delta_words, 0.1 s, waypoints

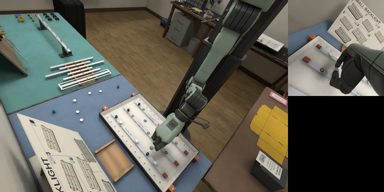R 230 622 313, -3 100 -2, -74 -4 -67, 4, tips 22 38 128, 24 70 131, 8 52 85, -13 49 76. Base. Camera 1469, 17 70 69, 97 -23 0

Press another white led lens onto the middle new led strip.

R right 24 down 2 near 6 tipright 1 close 2t500501499i500499499m500500499r500500499 B499500500
